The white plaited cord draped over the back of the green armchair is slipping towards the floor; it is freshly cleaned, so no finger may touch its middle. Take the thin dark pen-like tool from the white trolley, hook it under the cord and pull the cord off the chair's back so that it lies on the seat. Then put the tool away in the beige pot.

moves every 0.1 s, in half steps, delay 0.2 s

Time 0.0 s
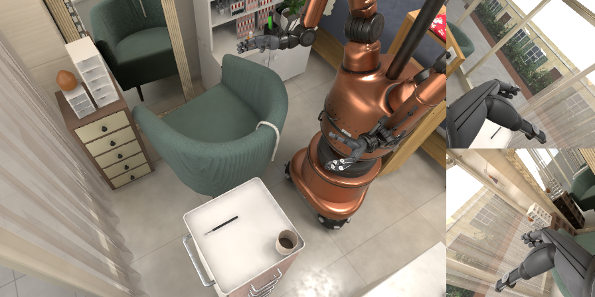C557 R519680476436487424424528559081t513490603i518589604m503590605r489590602e595617522 L575696380403483517520484597081t513510603i518411604m503411605r489410602e639629396

hold
R500502500 L500502500
R500512500e500512500 L500512500e500512500
R500524500e502524502 L500524500e502524500
R500534500e502536502 L500534500e502534502
R502542500e498542498 L502542500e498542498
R502552500e491546493 L502552500e491552495
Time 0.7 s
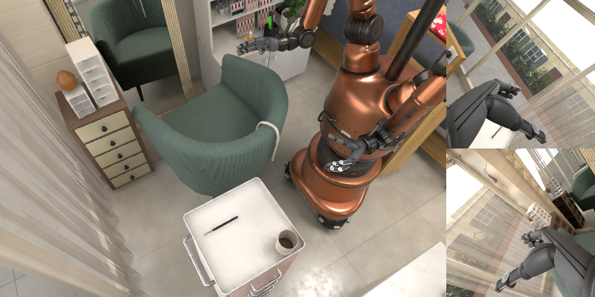C557 R519684476436487424424528559081t513490603i518589604m503590605r489590602e595622522 L575700380403483517520484597081t513510603i518411604m503411605r489410602e639634396

R500550500e493546493 L500550500e491550495
R500544500e497542496 L498544500e496544499
R500540500e500542500 L500540502e498542500
R500542502e500542500 L502540502e500542500
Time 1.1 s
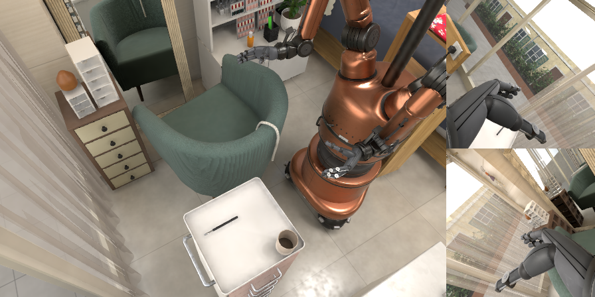C557 R519694476436487424424528559081t513490603i518589604m503590605r489590602e594629521 L575709380403483517520484597081t513510603i518411604m503411605r489410602e637642396

R500538500e502540502 L500538500e502540502
R502540500e502540502 L500540500e502540500
R502540500e500542500 L500542500e500542500
R500542500e498542500 L500542500e498542500
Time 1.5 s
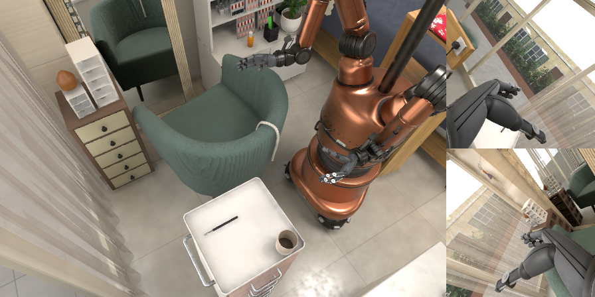C557 R519704476436487424424528559081t513490603i518589604m503590605r489590602e594640521 L575719380403483517520484597081t513510603i518411604m503411605r489410602e637653396

R500538500e502540502 L500538500e502538502
R500540502e500542500 L500540500e502540500
R500540500e500542502 L502540502e502540500
R500540500e502542502 L500540500e502540502
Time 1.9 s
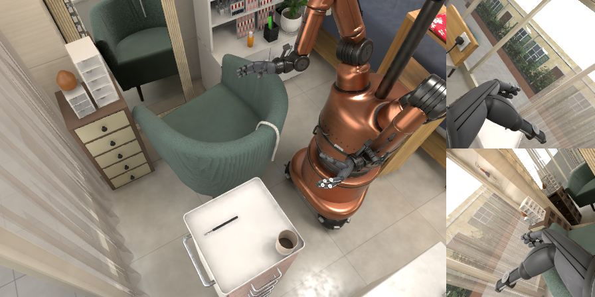C557 R519712476436487424424528559081t513490603i518589604m503590605r489590602e594649521 L575728380403483517520484597081t513510603i518411604m503411605r489410602e637662396

R500542500e502542500 L500540500e500542502
R502542500e500542500 L500542500e500542500
R500536500e505540503 L500538500e504538501
R500526500e512536510 L500528500e513530504
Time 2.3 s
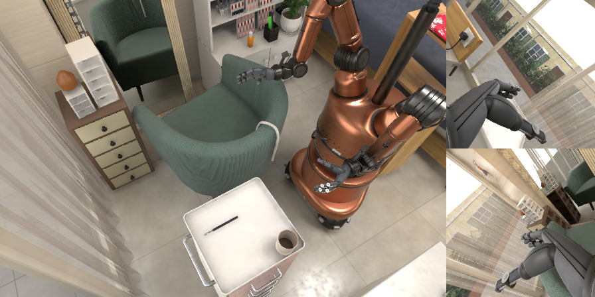C557 R519720476436487424424528559081t513490603i518589604m503590605r489590602e594656521 L575736380403483517520484597081t513510603i518411604m503411605r489410602e637669396

R500514502e509522507 L502514502e511516504
hold
R500500500
hold
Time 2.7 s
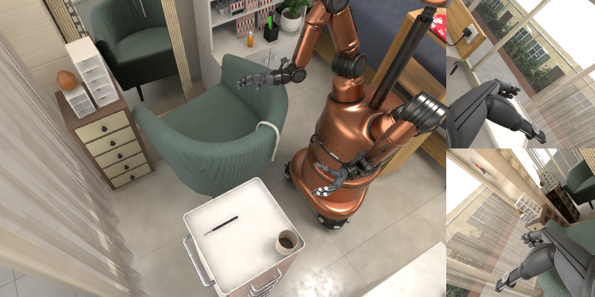C557 R519726476436487424424528559081t513490603i518589604m503590605r489590602e596663522 L575742380403483517520484597081t513510603i518411604m503411605r489410602e639675397

hold
hold
hold
Li499500500m500510501r500506501
Li497500500m500536490r500528499
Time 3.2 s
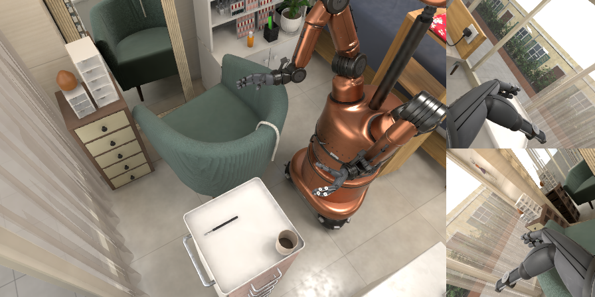C557 R519726476436487424424528559081t513490603i518589604m503590605r489590602e595663522 L575742380403483517520484597081t513510603i518411604m503411605r489410602e639675396

Li496500500m501549470r501552479
Li496500500m502538462r502548457
Lm502518470r500527459
Lr501506474
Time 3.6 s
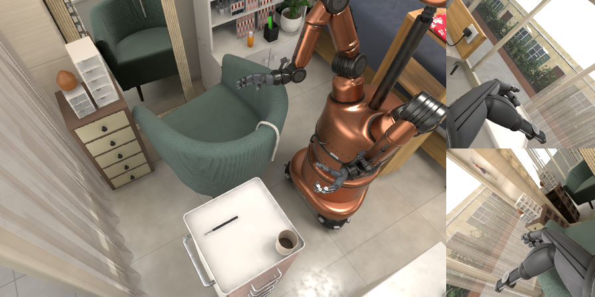C557 R519727476436487424424528559081t513490603i518589604m503590605r489590602e595663522 L575742380403483517520484597065t513510603i514411604m504454587r492452593e639675396

Lm500502494r501501492
Lm500500496r501500496
L491502497500498498500t500490501i500511501
L475508494499496492500t500488501i500512501r500499498
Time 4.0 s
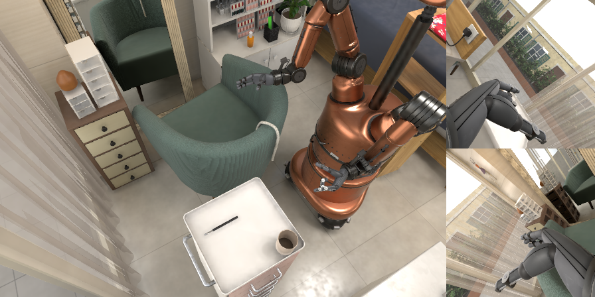C557 R519727476436487424424528559081t513490603i518589604m503590605r489590602e595663522 L575742380403483517520484597060t513511603i513412604m505464564r492467557e639675396

L454518490497494484500t500486501i500513501
L432528483496492476500t500488500i500510500
L415534480497490470500t500488500i500511500
L407540482496488468500t500488500i500510500
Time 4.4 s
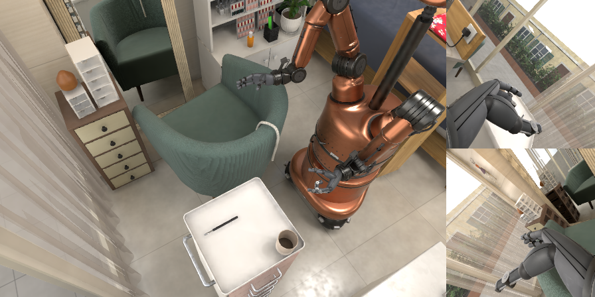C557 R519727476436487424424528559081t513490603i518589604m503590605r489590602e595663522 L568745378401491514515484598041t513497605i513426606m505463563r492466555e637675398

L408542486494486467500t500497500i500502500
L413546491494484465500t501483497i501515497m500500498r500500498e441520545
L420550496495484462500t500498500i500504500m500501500r500500501e440524551
L428552496495486462500t500498500r500500501e440530551
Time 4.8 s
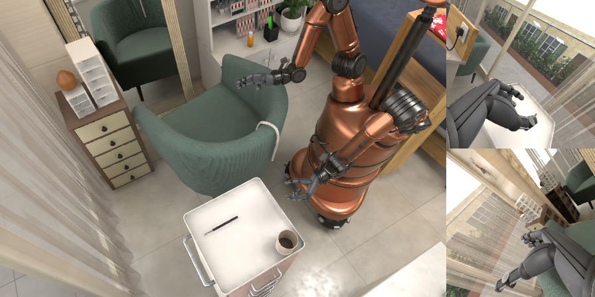C557 R519727476436487424424528559081t513490603i518589604m503590605r489590602e595663522 L546757374402519504501486599022t513485604i513437605m505463562r492466555e625679406

L432554496494486465500i499496501m500500501r500500501
L432556496494484465500
L430558496494484465500
L428556494494486467500
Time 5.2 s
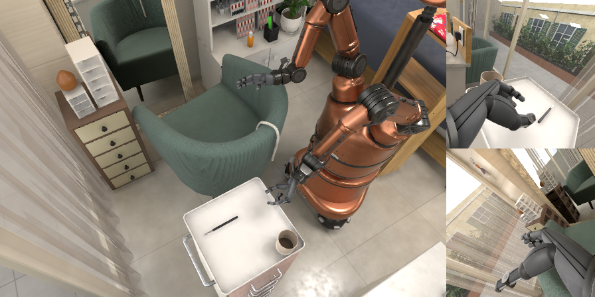C557 R519727476436487424424527559081t513490603i518589604m503590605r489590602e595663522 L533768373409541494489491599018t513482604i513440606m505464562r492466556e615685414

L432550496495488470500
L447538497498492476500
L465524498499494484500
L487512496
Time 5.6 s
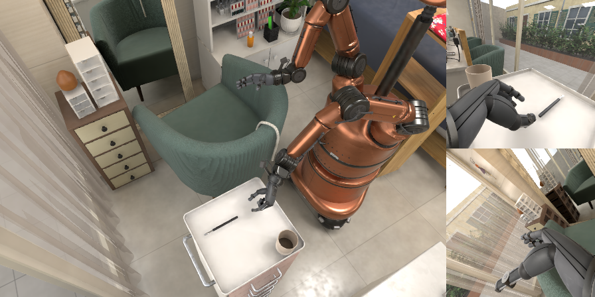C557 R519727476436487424424528559081t513490603i518589604m503590605r489590602e595663522 L517781371423562483478499598019t513482604i512439606m505463562r492466556e600703427

hold
hold
hold
hold
hold
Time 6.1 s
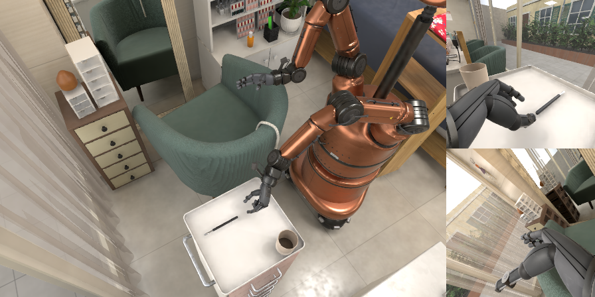C557 R519727476436487424424528559081t513490603i518589604m503590605r489590602e595663522 L516783371426564482476500597019t513482604i512439606m505463562r492466556e599705427

L502498498
hold
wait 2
L491506497
L481516493
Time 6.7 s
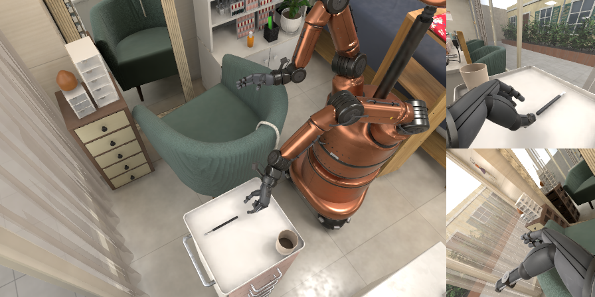C557 R519727476436487424424528559081t513490603i518589604m503590605r489590602e595663522 L516782371426564482476500597019t513482604i512439606m505463562r492466556e599705426

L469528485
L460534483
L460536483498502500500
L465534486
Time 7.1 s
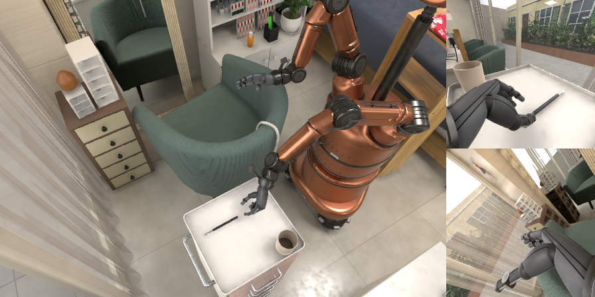C557 R519727476436487424424528559081t513490603i518589604m503590605r489590602e595663522 L511787368426565482476500597019t513482604i512439606m505463562r492466556e596714423

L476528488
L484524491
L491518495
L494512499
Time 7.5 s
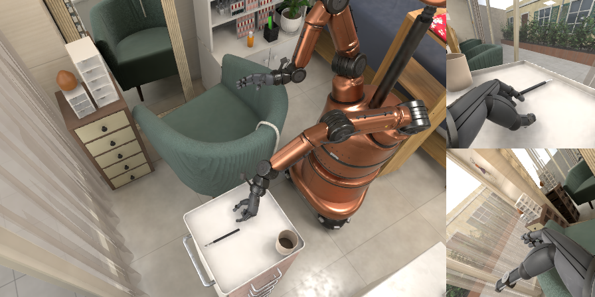C557 R519727476436487424424528559081t513490603i518589604m503590605r489590602e595663522 L504794365426564482477501597019t513482604i512439606m505463562r492466556e595726419

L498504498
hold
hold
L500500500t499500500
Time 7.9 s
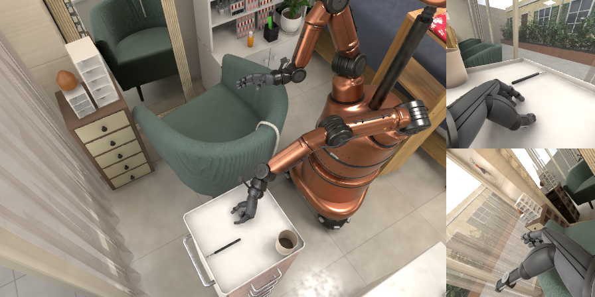C557 R519727476436487424424528559081t513490603i518589604m503590605r489590602e595663522 L503796365426564482477500597019t513483604i512439606m505463562r492466556e594729419

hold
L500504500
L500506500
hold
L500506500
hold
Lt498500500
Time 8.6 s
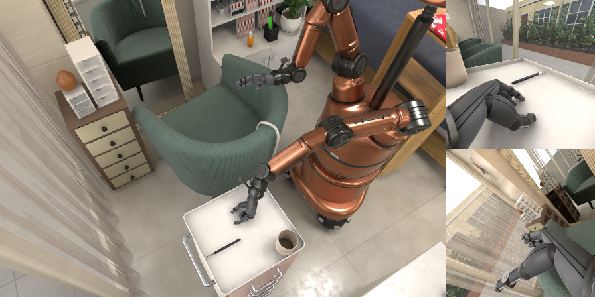C557 R520727476436487424424528559081t513490603i518589604m503590605r489590602e595663522 L503796365425564482477501597019t514483604i513439605m505463562r492466556e594729419

Li500499499
hold
Li500498499
L500498500t497501500i500498500
L502488498i500499501
L508476488t497501500i500500501
L515470479t500501500
L522472462500502502500t501500500i500501500
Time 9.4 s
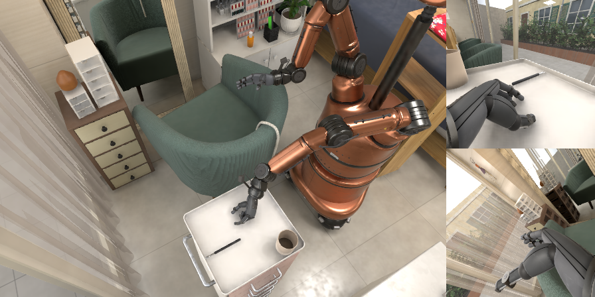C557 R519727476436487424424528559081t513490603i518589604m503590605r489590602e595663522 L504794364425564482477500597020t511483604i513437605m505463562r492466556e595726418

L529480446499506504500
L532490438499510506500t501500500
L528496438499512508500
L524500449499510506500e505500481
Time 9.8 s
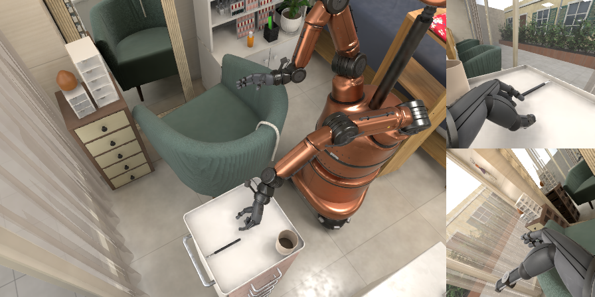C557 R519727476436487424424528559081t513490603i518589604m503590605r489590602e595663522 L508790355423562484480501598020t512483604i513438605m505463562r492466556e596721416

L516500463499506504500
L509500482501504504500
L503498493500502502500
hold
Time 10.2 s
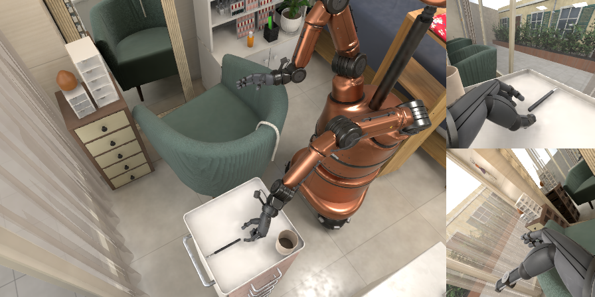C557 R519727476436487424424528559081t513490603i518589604m503590605r489590602e595663522 L512790346420559489487500599020t512483604i513438605m505463562r492466556e598720410

hold
hold
hold
L491504495
L481508493
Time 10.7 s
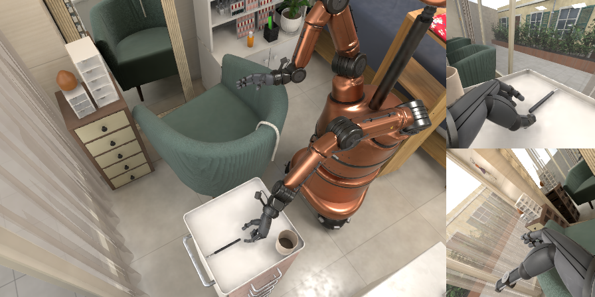C557 R519727476436487424424528559081t513490603i518589604m503590605r489590602e595663522 L512790346420559489487500599020t512483604i513438605m505463562r492466556e598720410

L474514490
L472516491
L476520492
L484520493
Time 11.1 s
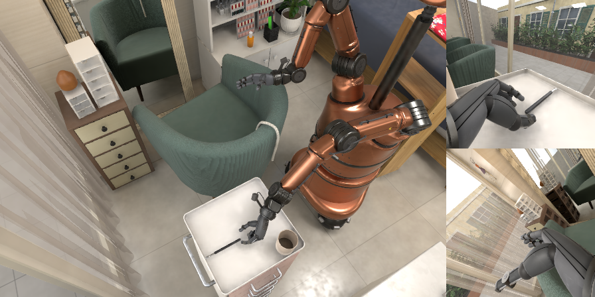C557 R519727476436487424424528559081t513490603i518589604m503590605r489590602e595663522 L508792344420559489487500599020t512483604i513438605m505463562r492466556e597728410

L491516495
L495510497
L498506500
hold
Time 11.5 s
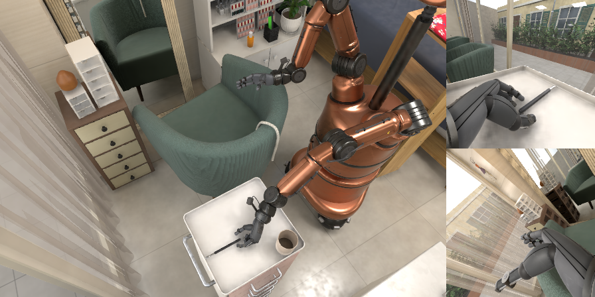C557 R519727476436487424424528559081t513490603i518589604m503590605r489590602e595663522 L505796343420559489487500599020t512483604i513438605m505463562r492466556e598735407

hold
L500504500
L500508500
hold
hold
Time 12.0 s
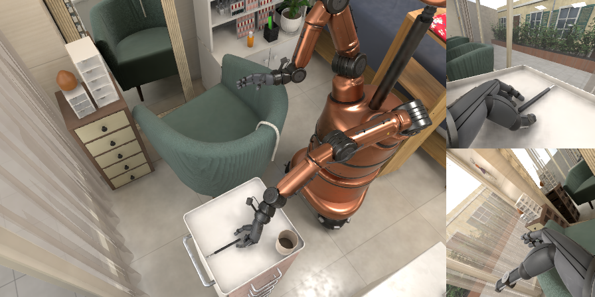C557 R519727476436487424424528559081t513490603i518589604m503590605r489590602e595663522 L505796342420559489487500599020t513483604i513438605m505463562r492466556e598736407

Lt499500500
hold
Lt498500500
hold
Lt499495500i500505500
L500504500
L500500500t499495500i500505500
Lt499495500i500505500
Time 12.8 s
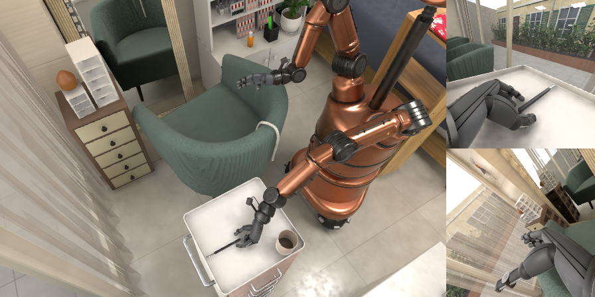C557 R520727476436487424424528559081t513490603i518589604m503590605r489590602e595663522 L505796342420559489487500599018t514482605i513440605m505463562r491466555e598736407

Lt499496500i500505500
L500500500t499496500i500505500
Lt499496500i500505500
Lt499495500i500505500
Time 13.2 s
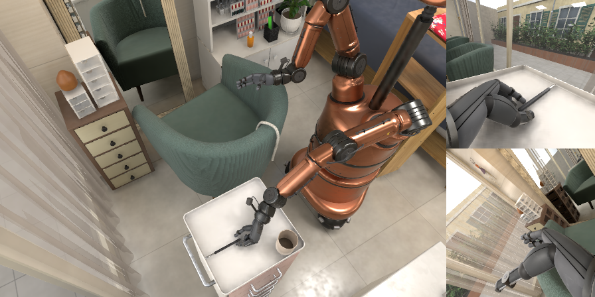C557 R519727476436487424424528559081t513490603i518589604m503590605r489590602e595663522 L505796342420559489487500599009t513476605i513447606m505463562r492466556e598736407

Lt499495500i500506500
Lt500495500i501506500
Lt499497500
Lt500493497i501507497m500500499r500500499
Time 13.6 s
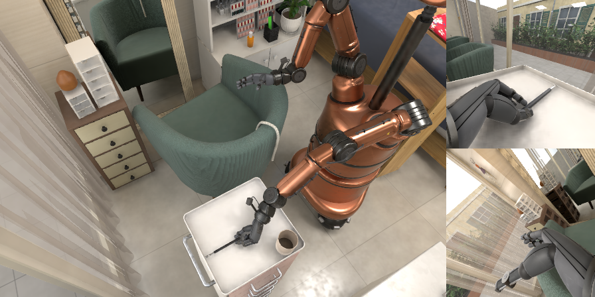C557 R519727476436487424424528559081t513490603i518589604m503590605r489590602e595663522 L505796342420559489487500599003t513472605i513451606m505463562r492466556e598735407

Lt500486495i502513494m500500497r500500497
Lt501484494i503514494
Lt501488496i502511496m500500497
Lm500500497r500500498
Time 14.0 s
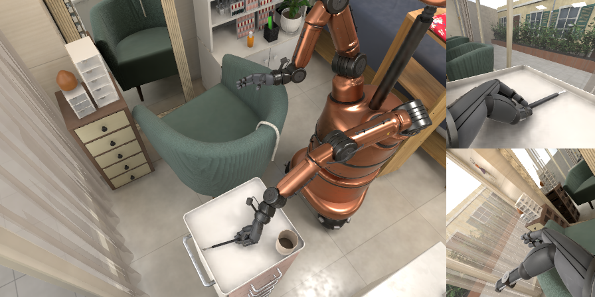C557 R519727476436487424424528559081t513490603i518589604m503590605r489590602e595663522 L505796342420559489487500599000t513470604i514454605m505463560r492466553e598736407

Lt501490496i500511495r500500498
Lm500500497r500500498
hold
Lm500500497r500500498
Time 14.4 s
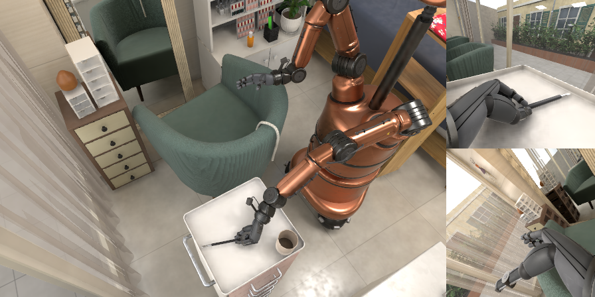C557 R519727476436487424424528559081t513490603i518589604m503590605r489590602e595663522 L505796342420559489487500599000t513470604i513453605m505463557r492466551e598736407

hold
L498500502t501492498i501508497m500500498r500499498
Lt501494499i501507498m500499498r500499498
L500500500m500499499
Lr500499499
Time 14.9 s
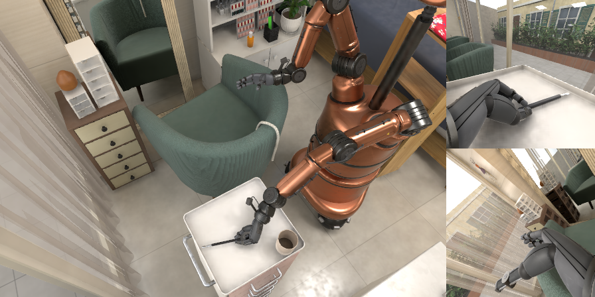C557 R519727476436487424424528559081t513490603i518589604m503590605r489590602e595663522 L505796343420559489487500599000t513470604i513453605m506463554r492465548e598736407

L500498500
L500494500
L502486502
L504478501
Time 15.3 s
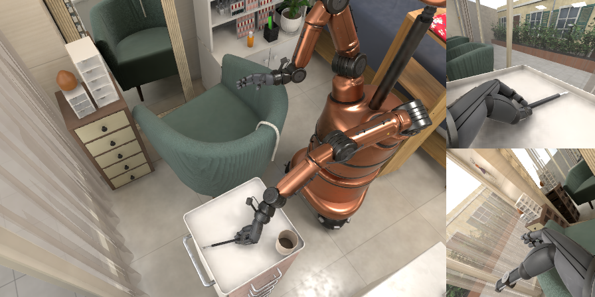C557 R519727476436487424424528559081t513490603i518589604m503590605r489590602e595663522 L505796343420559489487500599000t513470604i513453606m506462553r492464547e598735407

L509472503
L513468504
L515468505
L515474504e497466519
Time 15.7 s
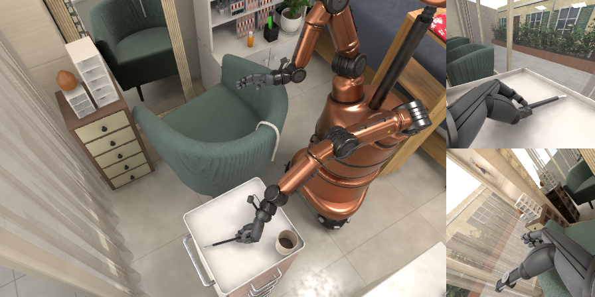C557 R519727476436487424424528559081t513490603i518589604m503590605r489590602e595663522 L506791343420559489487500599000t513470604i513453606m506462553r492464547e598728409

L511484502
hold
hold
hold
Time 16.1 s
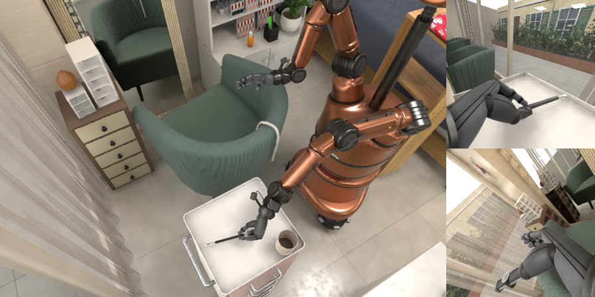C557 R519727476436487424424528559081t513490603i518589604m503590605r489590602e595663522 L508787344420559489487500599000t513470604i513453606m506462553r492464547e597723412

Rt504502501i500502499
Rt528520501i501511495m500507499r500503499
Rt548546491i503519490m500518495r499510496
Rt545568474i504528480m500527490r497520490
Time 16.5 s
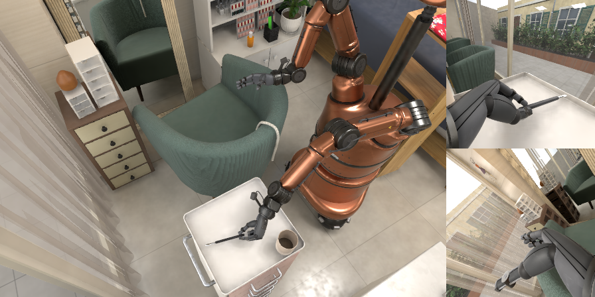C557 R519727476436487424424528559081t515491604i518589604m503590605r489590602e595663522 L508787344420559489487500599000t513470604i513453606m506462553r492464547e597723412

Rt514575461m500526487r497523486
Rt488558467m500519488r497518488
Rm500510492r498512489
Rt492510493i501501498
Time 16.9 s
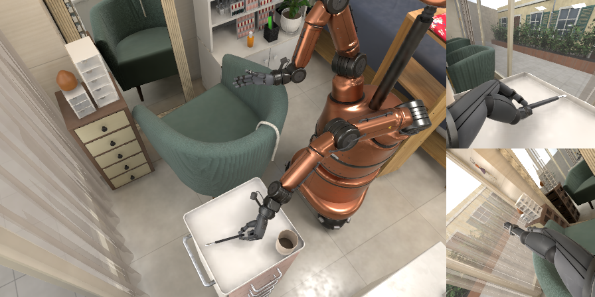C557 R519727476436487424424528559039t565565576i521615588m503619594r487612591e595663522 L508787344420559489487500599000t513470604i513453606m506462553r492464547e597723412

Rt496502499i500488507m501493505r500500499
Rt501498502i498468509m501472512r501484510
Rt502496503i498458502m501455508r503463512
Rt504496503i498467495m500456498r503455505
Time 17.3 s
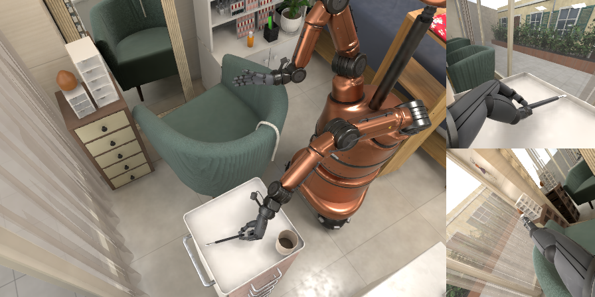C557 R519727476436487424424528559011t550585564i521602595m504616596r486616587e595663522 L508787344420559489487500599000t513470604i513453606m506462553r492464547e597723412

Rt503497502m500474494r502464496
Ri500494496
Ri500497497m500496498r500493496
hold
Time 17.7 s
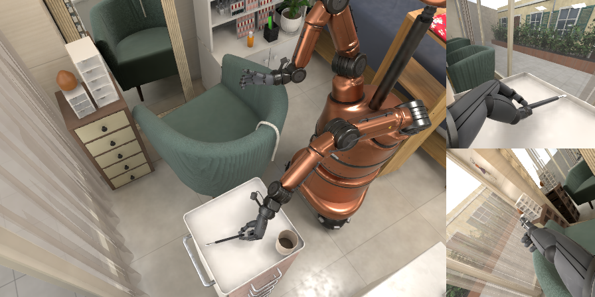C557 R519727476436487424424528559000t554581567i519569590m504573595r489568591e595663522 L508787344420559489487500599000t513470604i513453606m506462553r492464547e597723412

R501502492500498498500r500499499 L503496504502500502500
R502510477499498492500 L506492511505500503500
R501520461500496486500 L512484520509500505500
R501528445499492480500 L517480527513502506500
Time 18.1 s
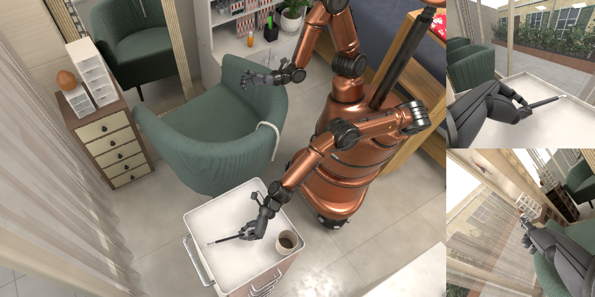C557 R519728474437488424424530558000t554580567i519567588m504571593r489566589e595663521 L509786345419558490487498599000t513470604i513453606m506462553r492464547e597721412

R500534431499490474500 L520476535517502507500
R500542417499490470500 L526472542520502509500
R500546409498488468500 L529472548522502510500
R500548407498486466500 L531474549526504512500t502492498i501508497
